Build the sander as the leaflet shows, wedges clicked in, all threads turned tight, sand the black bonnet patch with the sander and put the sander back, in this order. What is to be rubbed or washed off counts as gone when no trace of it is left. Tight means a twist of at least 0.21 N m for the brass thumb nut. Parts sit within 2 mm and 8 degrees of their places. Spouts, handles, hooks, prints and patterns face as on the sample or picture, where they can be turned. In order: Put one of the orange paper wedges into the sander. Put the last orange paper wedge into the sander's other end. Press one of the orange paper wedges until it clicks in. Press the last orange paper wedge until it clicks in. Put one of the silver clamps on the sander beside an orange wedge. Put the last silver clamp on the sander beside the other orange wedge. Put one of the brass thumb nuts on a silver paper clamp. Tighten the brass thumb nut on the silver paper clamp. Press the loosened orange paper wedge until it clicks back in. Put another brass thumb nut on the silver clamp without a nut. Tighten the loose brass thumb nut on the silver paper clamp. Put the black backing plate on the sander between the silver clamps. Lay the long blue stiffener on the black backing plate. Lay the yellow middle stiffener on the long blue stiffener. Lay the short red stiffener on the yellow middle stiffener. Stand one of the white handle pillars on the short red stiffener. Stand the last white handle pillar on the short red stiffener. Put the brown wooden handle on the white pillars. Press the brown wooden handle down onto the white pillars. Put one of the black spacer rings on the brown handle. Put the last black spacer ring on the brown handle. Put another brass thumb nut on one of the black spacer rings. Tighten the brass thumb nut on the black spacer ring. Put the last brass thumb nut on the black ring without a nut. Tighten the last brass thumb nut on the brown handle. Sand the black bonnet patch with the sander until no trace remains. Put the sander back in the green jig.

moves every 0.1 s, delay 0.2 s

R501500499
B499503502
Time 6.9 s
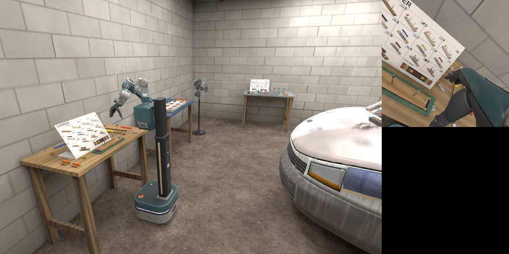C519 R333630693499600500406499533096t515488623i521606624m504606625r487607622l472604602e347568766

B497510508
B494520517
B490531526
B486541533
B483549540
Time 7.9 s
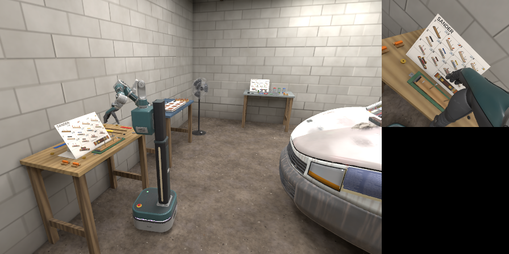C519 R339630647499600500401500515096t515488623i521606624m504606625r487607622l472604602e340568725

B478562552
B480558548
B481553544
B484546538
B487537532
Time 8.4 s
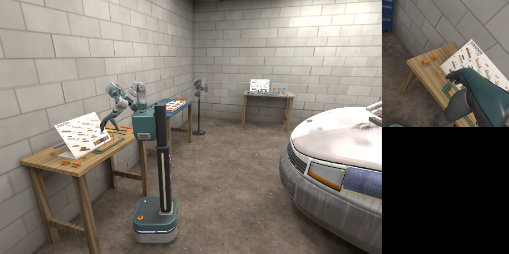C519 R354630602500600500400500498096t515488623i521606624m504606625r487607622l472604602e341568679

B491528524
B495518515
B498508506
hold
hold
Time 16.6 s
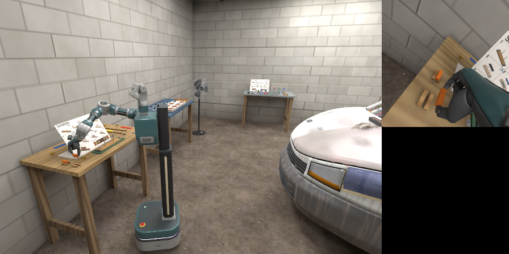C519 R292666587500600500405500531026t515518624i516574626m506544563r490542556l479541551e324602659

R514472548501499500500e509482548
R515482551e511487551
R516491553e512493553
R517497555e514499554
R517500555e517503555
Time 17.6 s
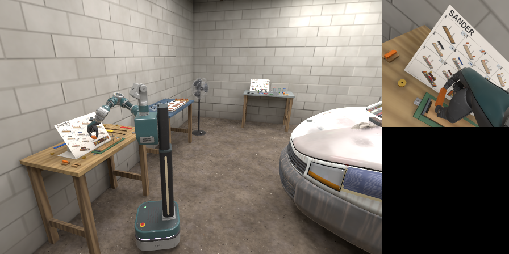C519 R306654637500600500405500530026t515518624i516574626m506545562r490542556l478541551e337593710

R502545501e491523499
R501535499e492519497
R502520499e496511498
R501509499
hold
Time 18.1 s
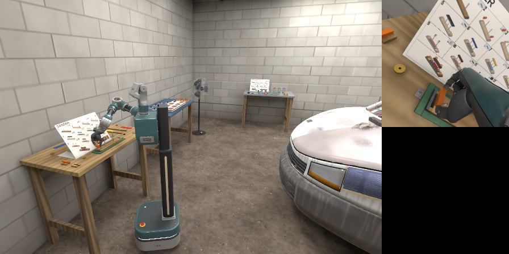C519 R307675640500600500405500530026t515518624i516574626m506545562r490542556l478541551e335604713

R501499499
Rt502512499r500501499l500501499
R501500500
R501504501499502500500
R501509502498503501500
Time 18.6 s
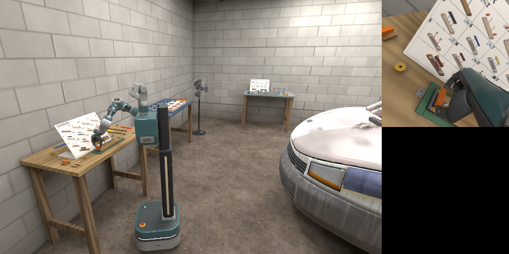C519 R307677640500600500405500530027t516518624i516574626m506545562r490542556l478542551e334606712

R501510501
R501508500
R501507499
R501506499
R502505500
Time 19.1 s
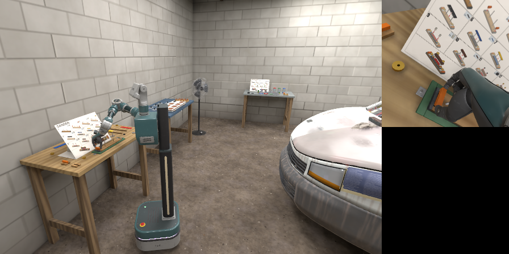C519 R307680641499600498406500533027t516518625i516574626m506545562r490543555l478542551e334608713

hold
hold
R501503499
hold
hold
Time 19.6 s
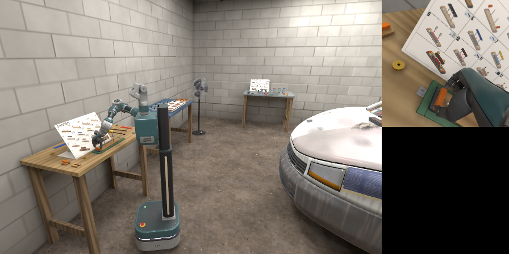C519 R307681641498600498406499533027t516517625i515573625m506545562r490543555l478542551e334609713

R500503499
hold
R501502499
R502502499
R502503499
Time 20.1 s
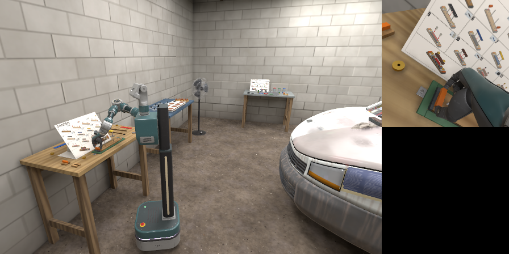C519 R307681641499600498406499533027t516517625i515573625m506545562r490543555l478542551e334609713

R502503500
hold
hold
R501503500
R500503500
hold
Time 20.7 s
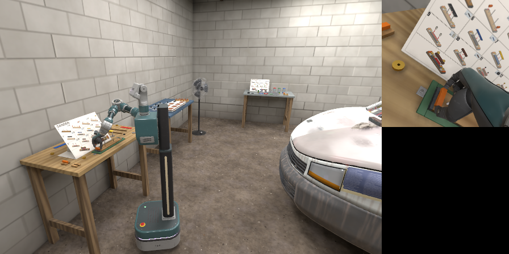C519 R307681641499600498406499533027t516517625i516573625m506545562r490543555l478542551e334609713

R500503499
R500503498t500514497i501490498
R501503498
R503503498
R504502499
R504502500
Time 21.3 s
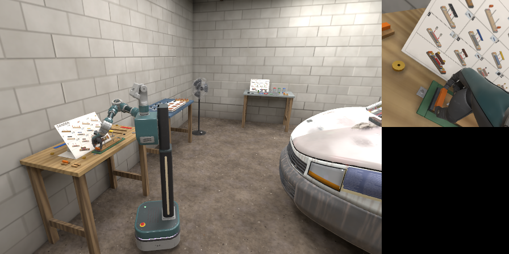C519 R307681641499600498406499533027t515516624i515572625m506545562r490543555l478542551e334609713

R502502501
R501503501
hold
R501502499
hold
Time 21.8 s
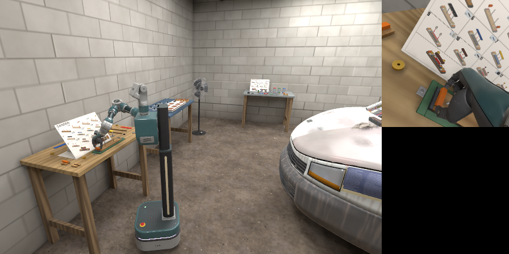C519 R307681641498600498406499533027t515517624i515573625m506545562r490543555l478542551e334609713

hold
hold
R501497499
R501492499
R501488499e503491502
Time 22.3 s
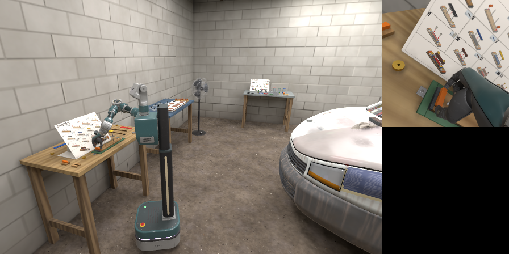C519 R307681641499600498406499533027t515517624i515573625m506545562r490543555l478542551e334609713

R502487499
R502491499
hold
hold
hold
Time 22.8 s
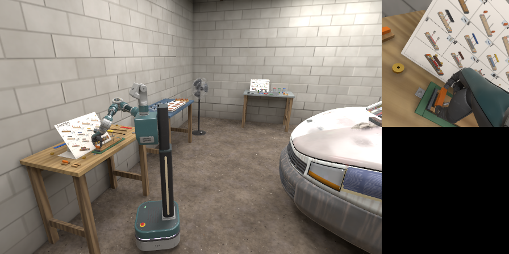C519 R307677641499600498406500533027t516517624i515574625m506545562r490543555l478542551e335606713

R500504500499500498500
R500508500498500496500
R500510500498500496500
R500508499
R501505498500500499500
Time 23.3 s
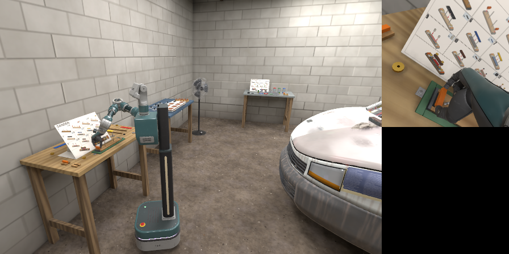C519 R307679641503600497406504533027t516517624i515574625m506545562r490543555l478542551e335607714

R501502498
hold
R502501499
R502501500
hold
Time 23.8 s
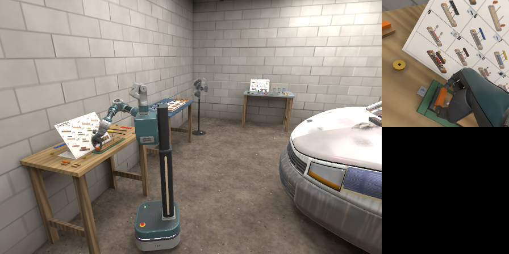C519 R307681641504600496406505533027t516517624i515574625m506545562r490543555l478542551e335609714

R500500500
R500501500
R500501499
hold
R501501498
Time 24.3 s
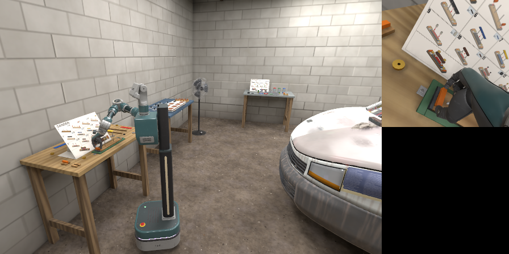C519 R307682641504600496406505533027t516517624i515574625m506545562r490543555l478542551e335609715

R502502499
hold
hold
hold
R501501499
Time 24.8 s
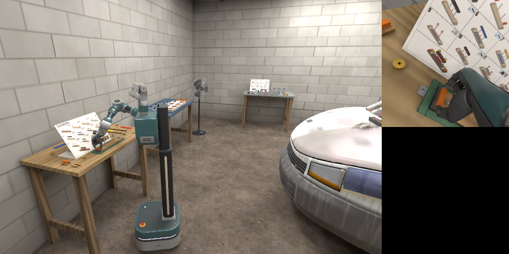C519 R307682641504600496406505533027t515517624i515574625m506545562r490543555l478542551e334609714

R501503499
hold
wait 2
Rt500506499i500494499
Rt500501500i500499500
Rt500499500i500501500
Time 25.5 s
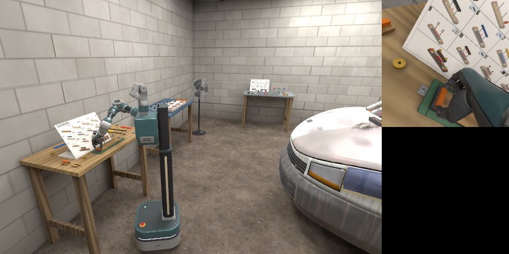C519 R307683641504600496406505533027t515517624i515574625m506545562r490543555l478542551e334610714

Rt500499500i500502500
Rt500498500i500502500
Rt500497500i500503500
Rt500495500i500506500m500499504r500498503l500499503
Rm500499506r500498506
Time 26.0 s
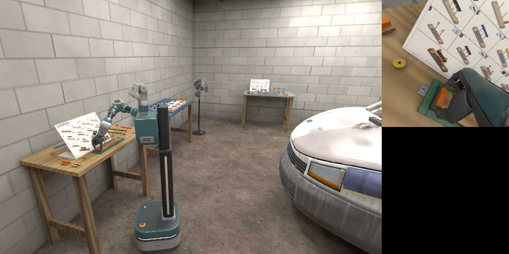C519 R307683641504600496406505533030t515515624i515576625m506545562r490543555l478542551e334610714

Rt500498500i500504500m500500506r500499504l501498506
Rm500500506r500499506l500499503
Rm500500506
Rr500500504l500500502
R501494499r500500502
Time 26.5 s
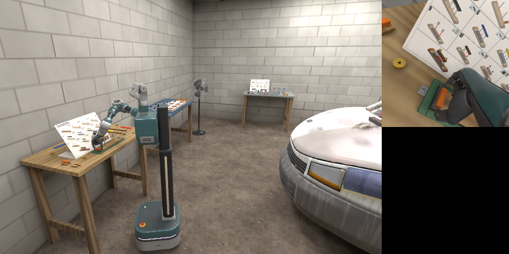C519 R307683641504600496406505533038t515511624i515582625m506544570r490540561l478540556e334610714

R501483499m500500501
R501468499r500500501l501500501e507482504
R501456500l501500501e510476505
R500448498e511474504
R498446495l500499501e510474501
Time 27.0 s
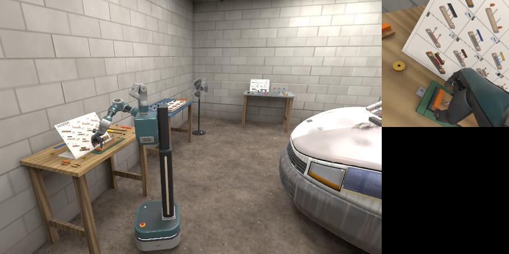C519 R307677641504600496406505533038t515511624i515582625m506544574r490540566l478540558e335607715

R491455485501500500500
R480472471501499501500
R471489458502499501500
R466497454
R467500453501500502500
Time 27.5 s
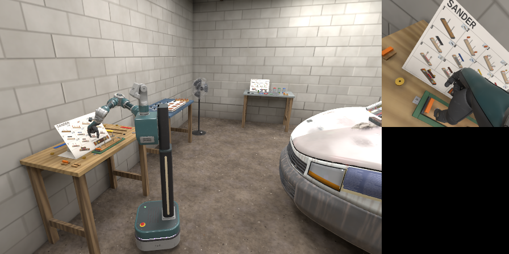C519 R303655636504600497406504533038t515511624i515583625m506544574r490540566l478539559e337595711

R467500455e484501453
R468503455500500502500
R468508456501500502500
R471515459501500502500
R474519463
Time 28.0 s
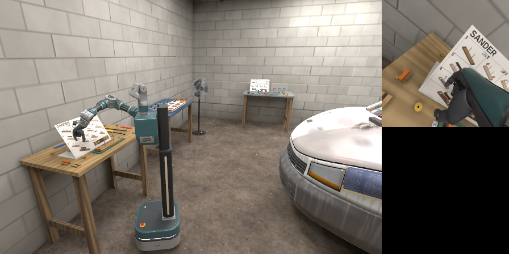C519 R286654614502600499405502532038t515511624i515583625m506544574r490540566l478539559e327595687

R477522468
R479523472
R482526475e497518469
R486528480
R491528486
